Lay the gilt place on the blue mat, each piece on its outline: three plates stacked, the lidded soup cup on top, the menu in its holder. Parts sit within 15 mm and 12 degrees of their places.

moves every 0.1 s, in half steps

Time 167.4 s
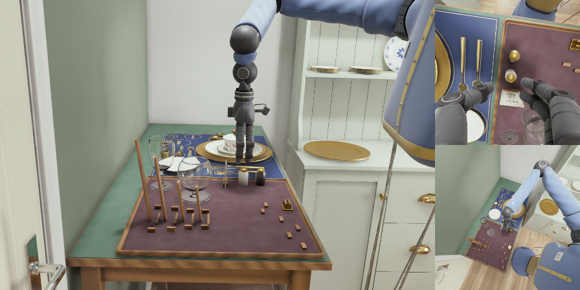C516 R522600565500600500506500400052t500462677i515536678m485536678e551473659

R514520488500510500500
R507504495
R503498497
hold
hold
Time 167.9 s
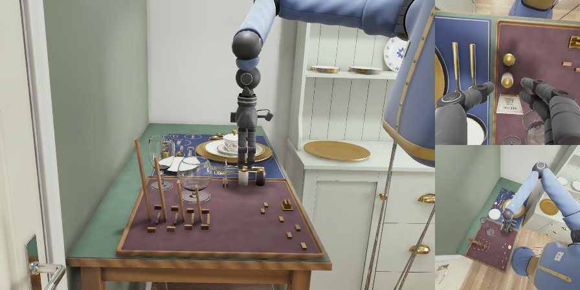C516 R524603563500600500501500400052t500462677i515536678m485536678e550476658

R501516497t500505500i500495500m500495500
R501534497
R501546497t500506500m500495500
R501548497t500506500i500495500m500495500e496530502
R503538497t500506500i500495500m500495500
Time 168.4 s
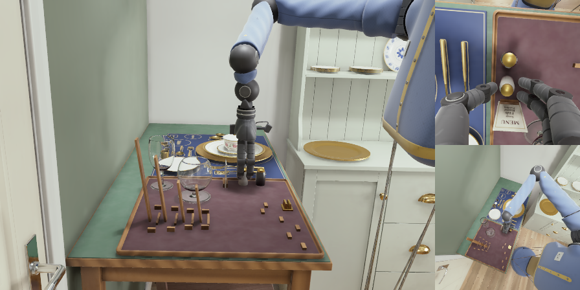C516 R524614563500600500502500400038t500469677i515530678m485530678e548482657

R501522497t500506500m500495500
R504510498t500506500i500495500m500495500
Rt500501500i500496500m500495500
Rt500499500i500496500m500495500
R501498497i500496500m500495500
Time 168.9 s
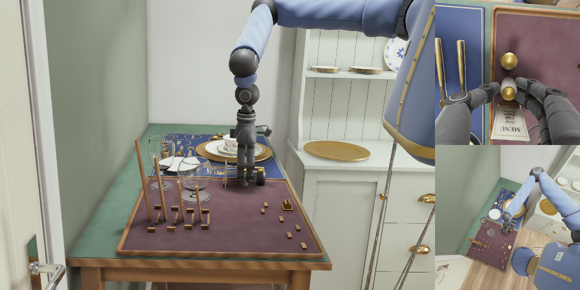C516 R524616563500600500502500400028t500473677i515524678m485523678e548484657

Ri500496500m500495500
Ri500495500m500495500
Ri500495500m500495500
Ri500495500m500495500
Rt500502500i500499500m500499500
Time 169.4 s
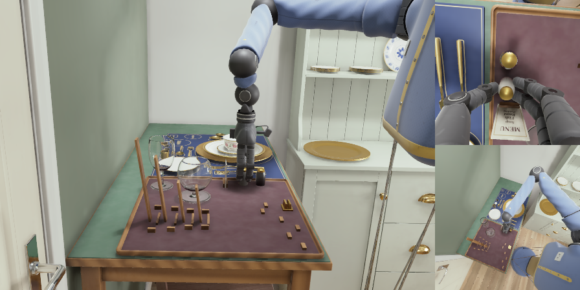C516 R524616563500600500502500400024t500471677i515519678m485517679e548484657

Rt500506498i500499499m500498499
Rt500509497i500497498m500497498
Rt500510497i500495498m500495498
Rt500508498m500494498
Ri500494498
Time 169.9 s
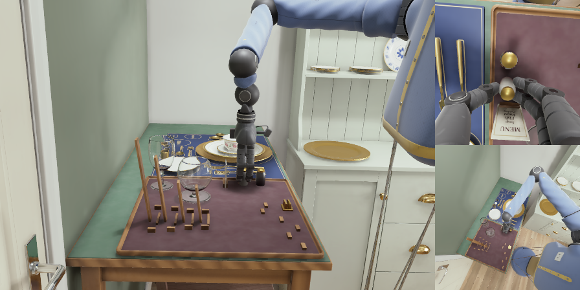C516 R524616563500600500501500400022t500474676i515520678m485518678e548484657

hold
hold
R501484497
R501470497
R501456497
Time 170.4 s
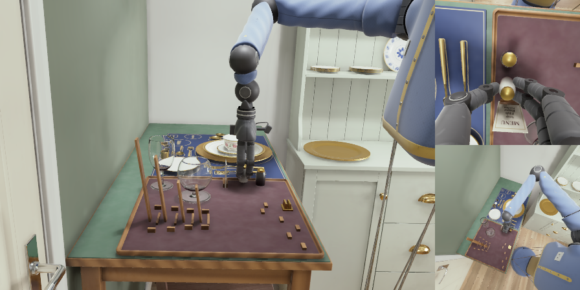C516 R524612563500600500502500400022t500474676i515520678m485518678e548483657

R503448497
R501452497
R501464497
R501480497
hold
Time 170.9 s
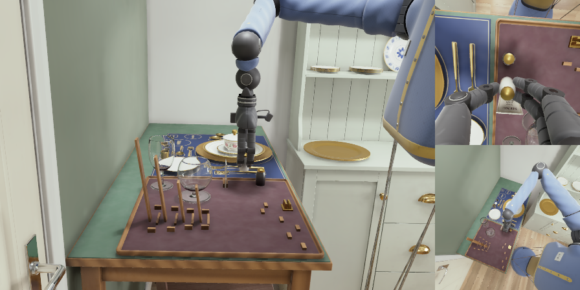C516 R524604563500600500502500400022t500474676i515520678m485518678e550477658

hold
R499476498500494500500e509482507
R493454505500484500500e516466513
R476436525500474500500e529460523
R458434545500468500500e540456533
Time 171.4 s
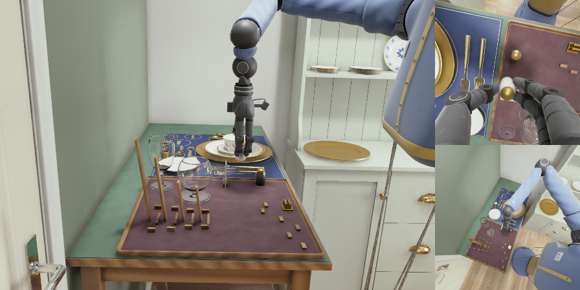C516 R520594567500600500516500401022t500474676i515520678m485518678e553470660

R445452561500464500500e542468534
R436470570500462500500e536484530
R432486571500462500500e530494526
R431496569500462500500e520498518
R433502569502462499500e515500515
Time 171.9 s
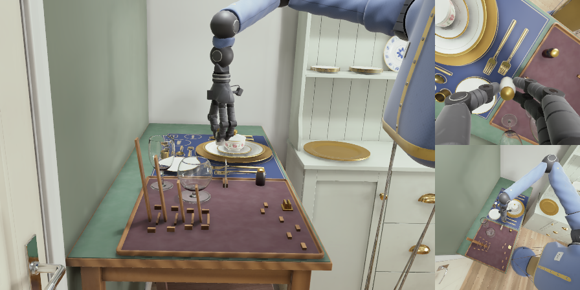C516 R502589587501600499549499413022t500474676i515520678m485518678e562465667

R437504567501462502500e510502509
R439508566501462502500e508504508
R439510566501462502500e501506502
R438512565501464502500e497504499
R439512566501464502500
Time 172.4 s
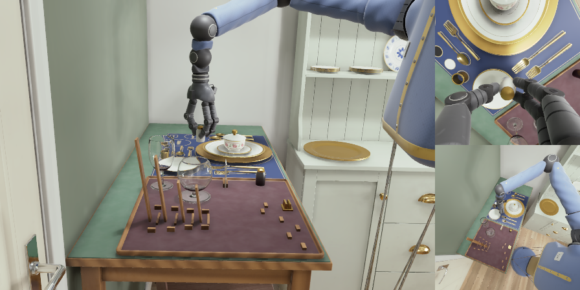C516 R485592607501600499576498435022t500474676i515520678m485518678e563465668

R439510566502462504500
R437512567501462502500
R436514565501462502500
R438516565501462502500e476506479
R435522568502462504500e473512477
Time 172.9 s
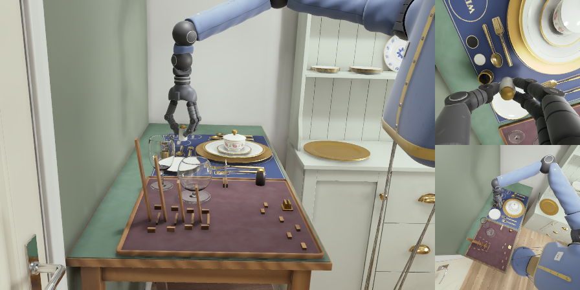C516 R467597626501600499594498467022t500474676i515520678m485518678e559466665

R433526569502462504500e473536481
R439538566501462502500e467554479
R445550560501464502500e463562474
R459560543502468504500e469566478
R479562522502476504500e479562485
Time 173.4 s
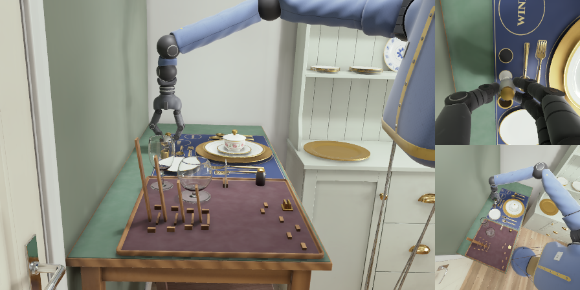C516 R453611642501600499600499498022t500474677i515520678m485518678e552477660

R494546507e483540485
R501526497501496502500e490524491
R504508494
R503500497
hold
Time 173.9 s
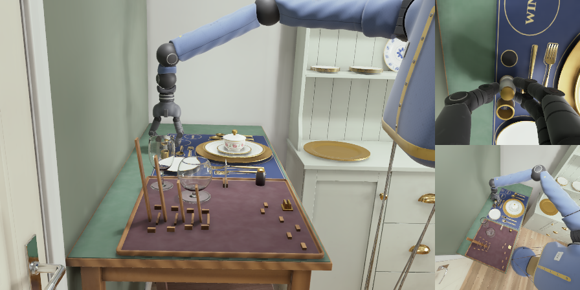C516 R452616643501600499600499502022t500474676i515520678m485518678e550482659

hold
hold
R503496497503502501500t500504499i500497499m500497499
Rt500501500i500500501m500499500
R503496497500502500500t500498500i500502500m500502500
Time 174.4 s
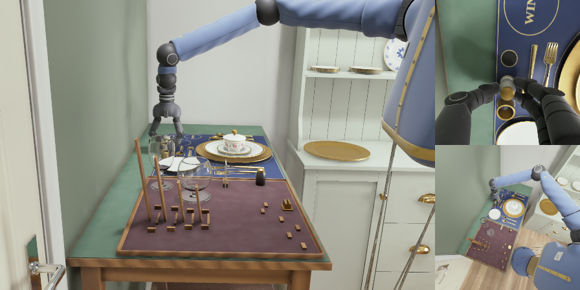C516 R452616643500600500600500501023t500473677i515520678m485518678e550482659

R501490497t500497500i500503500m500503500
R501474497500500500500t500496500i500504500m500504500
R503454497t500492500i500509500m500512500
R513436490500504500500t500489500i500514500m500516500
R524430479500514500500t500493500
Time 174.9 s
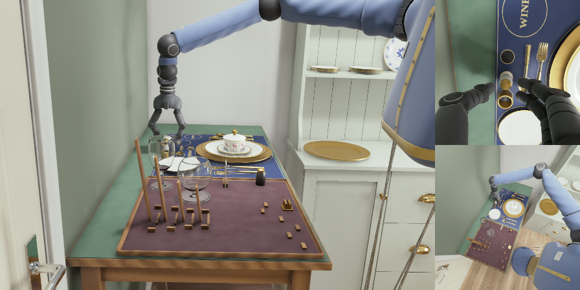C516 R453606642500600500600500498045t500463677i515531678m485531678e552478661

R548442459500524500500
R569460437499534498500
R579476430499538498500
R579486429499538498500e525504524
R577492429499538498500e521502519
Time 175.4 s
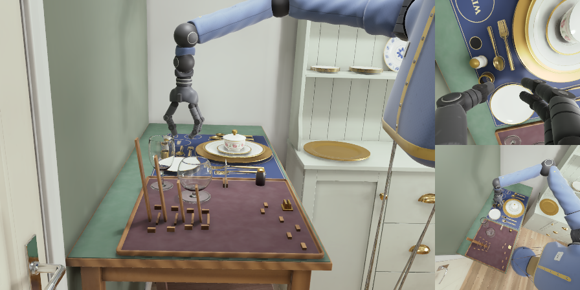C516 R472598625499600500594501467052t500462677i515536678m485536678e562474670

R575494430499538498500
R576496432499538498500
R576498432499538498500
R574498433499538498500
R574498433499538498500e503508503
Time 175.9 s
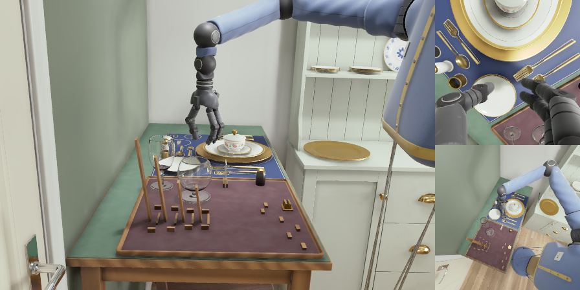C516 R491598607499600500576501435052t500462677i515536678m485536678e567476674

R574498433499538498500e498488496
R572498433499538498500e495478493
R572498433499538498500e492492492
R573498435499538498500e494506496
R577500434499540498500e491510493
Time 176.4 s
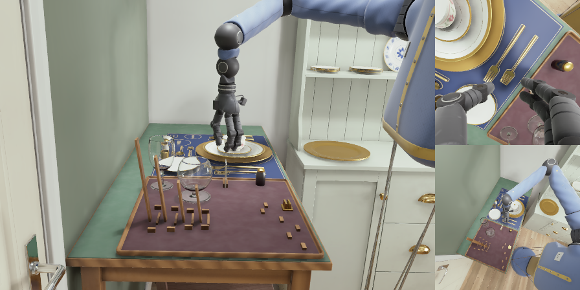C516 R510598589499600500548501412052t500462677i515536678m485536678e566473673

R576498432499538498500
R577500429499538498500
R579502429499538498500
R581508428499538498500e470516475
R578512431499536498500e469514472
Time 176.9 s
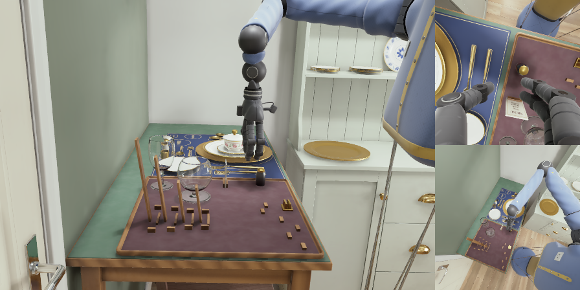C516 R531599570500600500514500401052t500462677i515536678m485536678e559476667

R560516445500528500500
R543520463499520498500
R520510481499512498500
R508504492
hold
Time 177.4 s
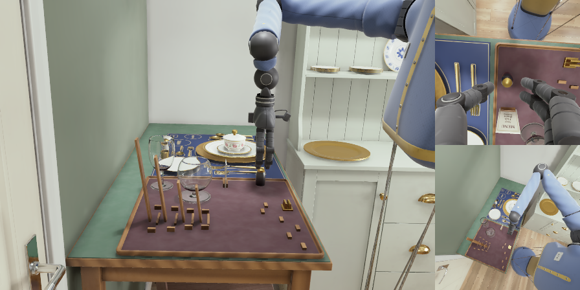C516 R538603564500600500501500400052t500462677i515536678m485536678e553479662

hold
hold
R501514497t500506500i500495500m500494500
R501534497
R503548497t500506500i500495500
R501548497t500506500i500495500m500494500
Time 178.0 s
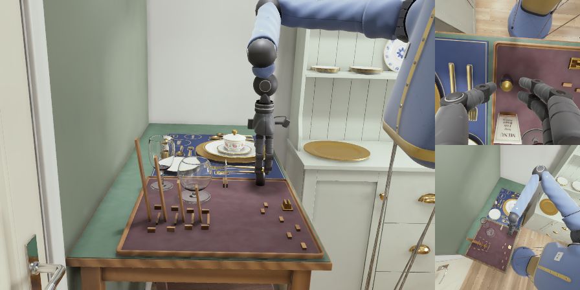C516 R538610563501600500501500400042t500467677i515532678m485531678e552485661

R504538498t500506500i500495500m500494500e502528504
R504524498t500506500i500495500m500494500e505518507
R503510497t500506500i500495500m500494500e506510508
Rt500501500i500495500m500494500e506506508
Ri500495500m500494500
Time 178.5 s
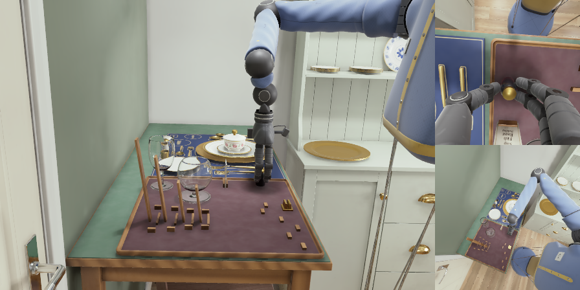C516 R538616563500600500501500400026t500475677i515525678m485523678e551489661

Ri500495500m500494500
Ri500495500m500498500
Ri500495500m500500499
Ri500495500
Rt500504499i500499499m500497499
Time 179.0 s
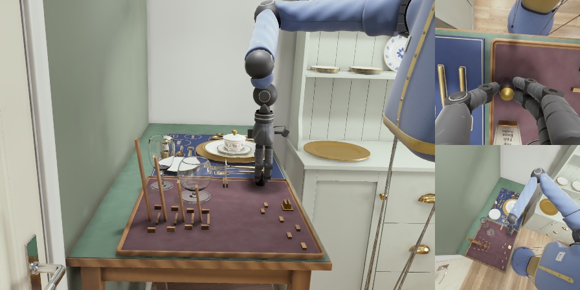C516 R538616564500600500501500400025t500472677i515519679m485520678e551489661

Rt500507498i500498499m500494499
Rm500495499
Ri500496499m500495499
Rt500506498i500496498
R501496497
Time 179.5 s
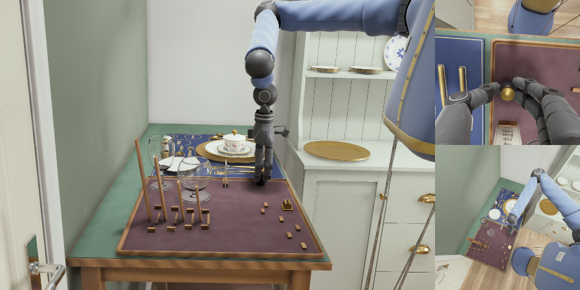C516 R538616563500600500501500400023t500474677i515520678m485519678e551489661

R501486497
R501472497
R501456497
R503446497
R501452497t500506498i500495499m500494498
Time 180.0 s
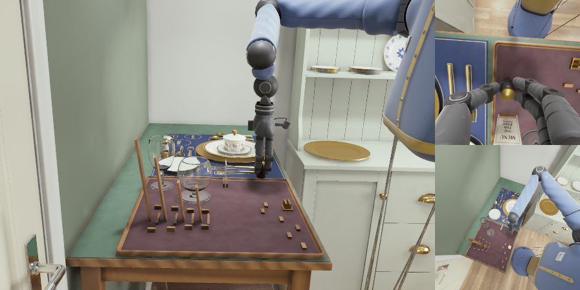C516 R538608563500600500501500400023t500474677i515520678m485519678e552484662

R501466497500500500500t500507498m500493498
R501480497t500508498i500494499
Ri500494498
hold
hold
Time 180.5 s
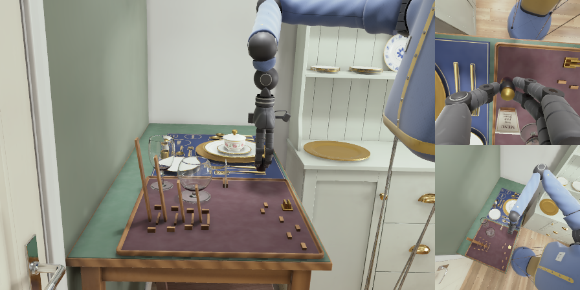C516 R538604563500600500501500400022t500474677i515519678m485518678e553481662

hold
R490496513500494500500e516484513
R474494530500486500500e522462517
R453490550500478500500e537468532
R437486563500472500500e542480539
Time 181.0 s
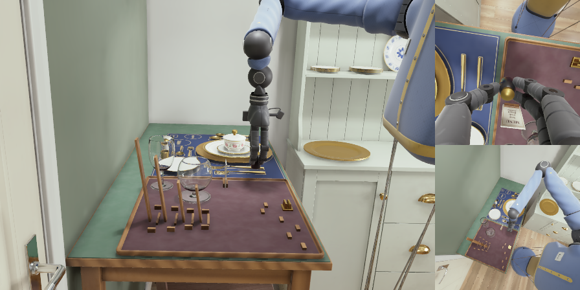C516 R532602570500600500511500401022t500474677i515519678m485518678e557475665

R432492571500468500500e545490542
R427486575501468502500e544486538
R431490574501466502500e536492529
R432486571500464500500e528488521
R430488572501464502500
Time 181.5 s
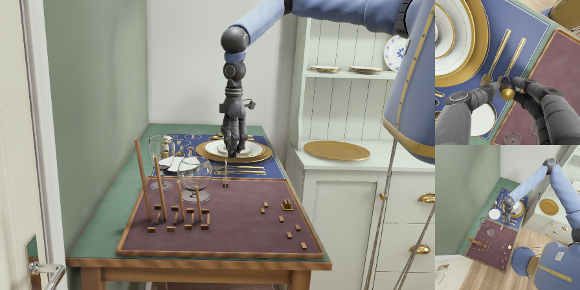C516 R513600591501600499542499409022t500474677i515519678m485518678e567471673

R429490570501464502500
R432488571501464502500
R432488571501464502500
R434488571501464502500
R431486569503464501500
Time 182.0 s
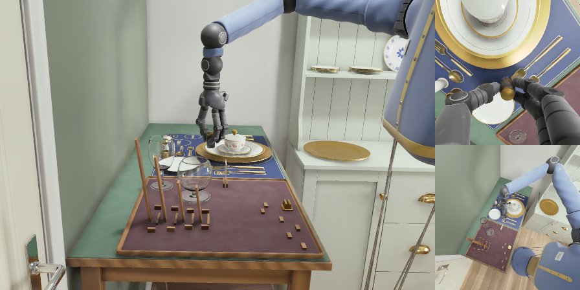C516 R494598612501600499569498428022t500474677i515519678m485518678e570470676

R429486570503464501500
R431488569501464502500
R432490571501464502500i500495498m500493497
R432492571501464502500
R430494572501462502500
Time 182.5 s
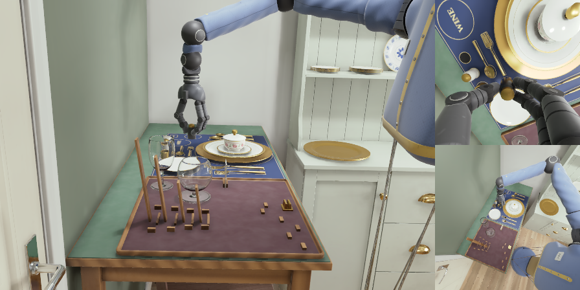C516 R475596632501600499590498455022t500474677i515519678m485518678e567468673

R430500572501464502500e466500471
R430510572502466504500e457506464
R431520569503466503500e458524466
R439540562503466503500e456548466
R452558550501468502500e460572471
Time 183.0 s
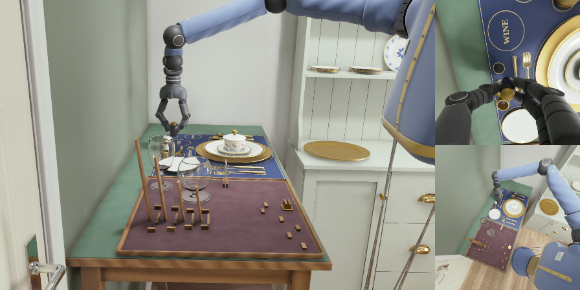C516 R456601652501600499599499487022t500474677i515519678m485518678e557472665

R470568532501474502500e465570473
R488564513501482502500e477554481
R500544500503490503500
R505524496
R502506495501500502500
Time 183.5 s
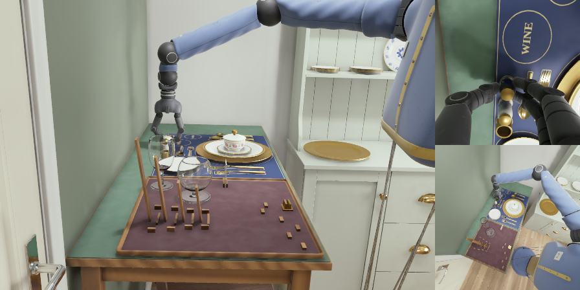C516 R452616658500600500600500502022t500474677i515519678m485518678e552483661

Rt500505498i500497499m500495498
R501498497
hold
hold
Rt500504499i500498500m500496499
R503496497500502500500t500501500i500499500m500499500
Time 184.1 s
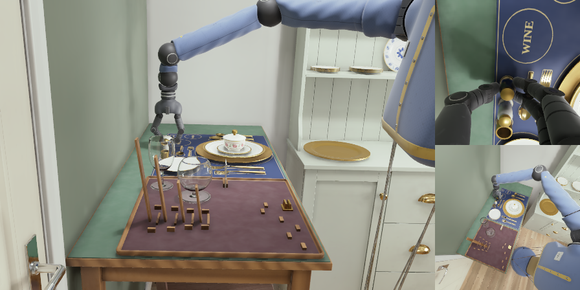C516 R452616657500600500600500502022t500474677i515520678m485518677e552483661

Rt500499500i500501500m500501500
R501492497t500498500i500502500m500502500
R501474497t500497500i500504500m500503500
R503452497500498500500t500496500i500505500m500504500
R505428496t500495500i500509500m500510500
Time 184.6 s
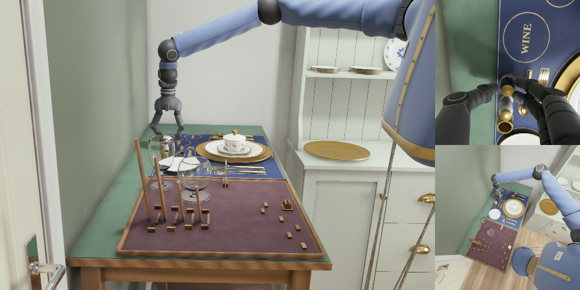C516 R452611657500600499600500501029t500470677i515523678m485521678e553480662

R509410490t500498500
R518402475502500499500
R531404459
R547424440502500499500e522456512
R558446424502500499500m500501500
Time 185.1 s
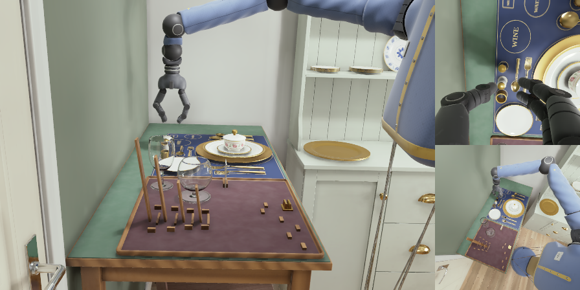C516 R458588649499600501600501502040t500468677i515530678m485530678e561466667

R564466415
R566482412501500497500
R566496412
R567504410501500497500
R567510410e497502499
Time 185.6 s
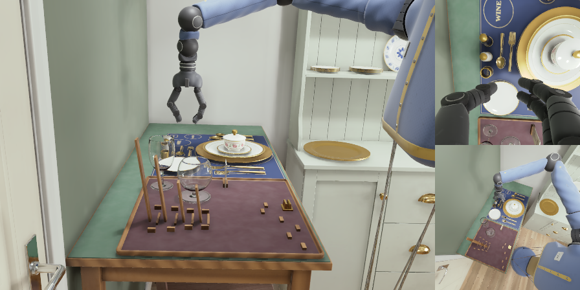C516 R475584626500600503600500502040t500468677i515530678m485530678e566463671

R568512407502500499500e494502496
R568512407e491504493
R567512410
R566512412501500497500
R567514412
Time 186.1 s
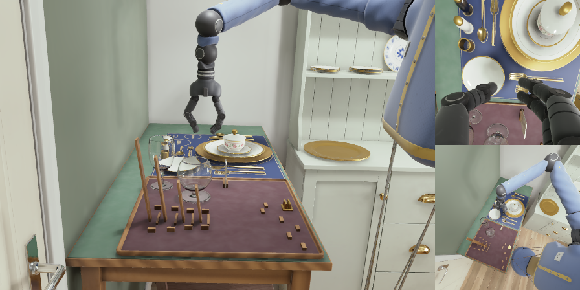C516 R492588602500600505600500502040t500468677i515530678m485531678e563463668

R567512412
R566512412500500500500e472508475
R566512412502500499500
R566512412
R567512410
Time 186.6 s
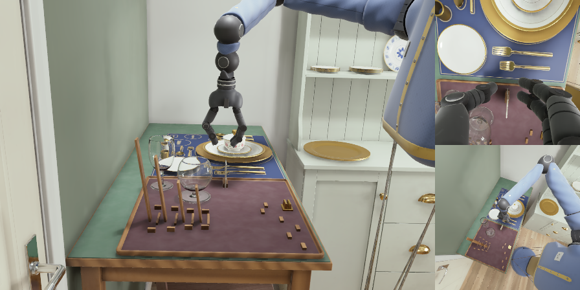C516 R509592578500600506600500501040t500468677i515530678m485531678e554465660

R567512410502500499500e455512454
R567512412e452510446
R567512412e451488429
R567514412502498499500e448472420
R567512410e447488414
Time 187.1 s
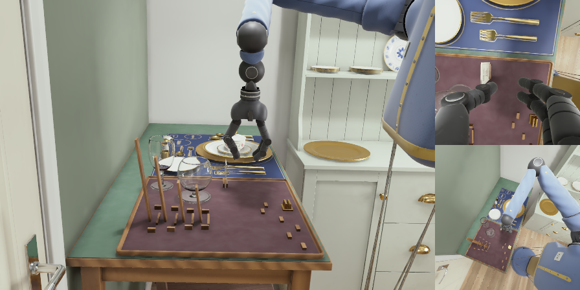C516 R527597554499600508600500502040t500468677i515530678m485531678e539463641

R566512412e451510418
R566516412
R566518414501500497500
R564524415
R563530416502500499500
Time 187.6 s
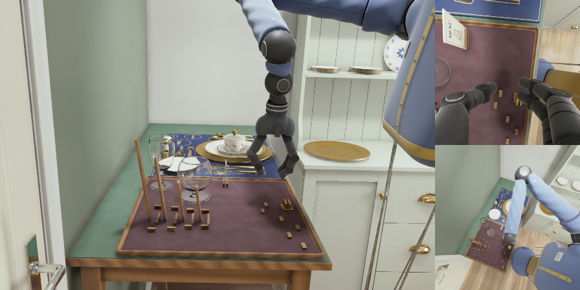C516 R544602531500600509600500502040t500468677i515530678m485531678e525468615

R559536422e462540403
R542538444
R525536466
R512522487
hold
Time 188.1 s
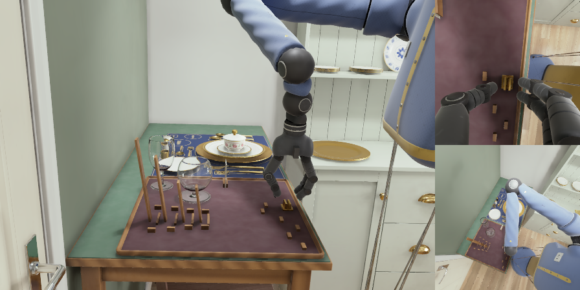C516 R553611518500599510600499502040t500468677i515531678m485531678e518477597

hold
hold
hold
hold
R504518498501500502500t500505500i500496500m500496500
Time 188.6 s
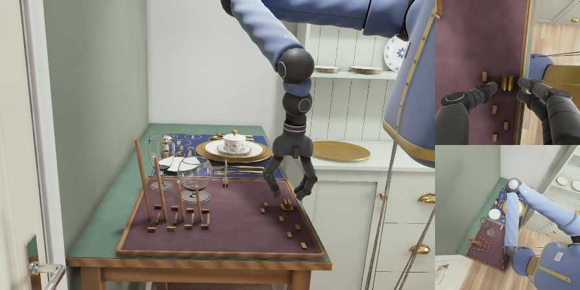C516 R553611518500600510600499502040t500468677i515531678m485531678e518477597

R506536498t500506500i500495500
R506534498503500501500t500506500i500495500m500495500
R501520497t500506500i500495500m500495500
Rt500506500i500495500m500496500
Rt500506500i500495500m500496500
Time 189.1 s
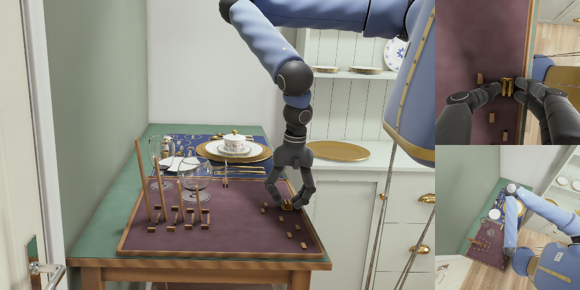C516 R553619518500599511600500502025t500477677i515524678m485524678e517484595

R502498499t500506500i500495500m500496500
Rt500506500i500495500m500496500
Rt500501500i500495500m500496500
Ri500495500m500496500
Ri500500499m500499500
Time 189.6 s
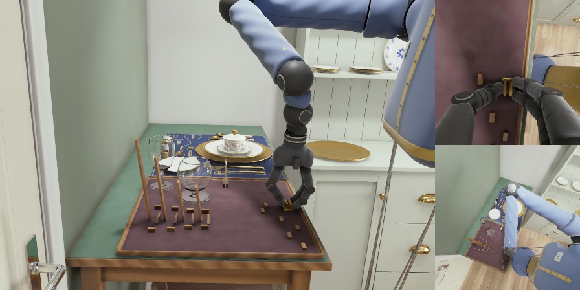C516 R553619518500599511600500502015t500481677i515518679m485519678e517484595

Rt500506498i500498499
Rt500510497i500497499m500497499
Rt500511496i500495498m500495498
Ri500494498m500494498
R503498497t500508497
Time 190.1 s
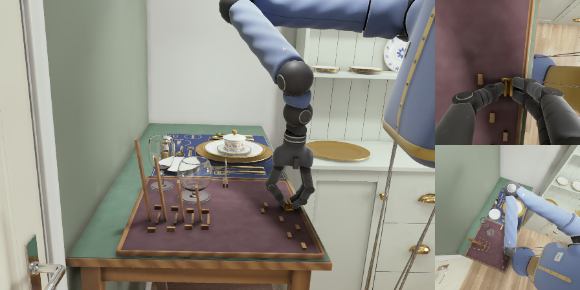C516 R553619518500599511600500502012t500484676i515518678m485519678e517483595

hold
hold
R501488497
R501474497
R502460499
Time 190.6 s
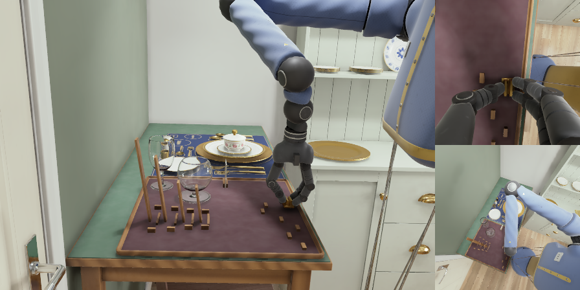C516 R553615518500599511600500502012t500484676i515518678m485519678e517482595

R503454497e505456511
R501458497e506462508
R503468497e505476511
R501482497e504490509
Re502494506
